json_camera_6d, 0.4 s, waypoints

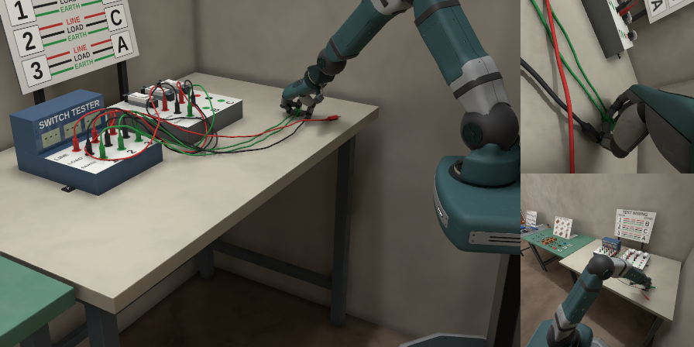R 111 -165 1917, 16 68 71, -88 -22 41, 2, tips 17 34 105, 19 58 107, 6 44 71. Base. Camera 667, -1 -90 -43
{"arm": {"position": [0.111, -0.165, 1.917], "rotation": [-0.443, 0.694, -0.567, -0.882, -0.223, 0.415], "gripper": 0.002, "thumb": [0.017, 0.034, 0.105], "index": [0.019, 0.058, 0.107], "middle": [0.006, 0.044, 0.071]}, "base": [0.000, 0.000, 0.000]}

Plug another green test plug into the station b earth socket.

{"arm": {"position": [0.112, -0.162, 1.918], "rotation": [-0.442, 0.695, -0.566, -0.881, -0.220, 0.418], "gripper": 0.000, "thumb": [0.018, 0.040, 0.103], "index": [0.020, 0.052, 0.105], "middle": [0.006, 0.044, 0.068]}, "base": [0.000, 0.000, 0.000]}
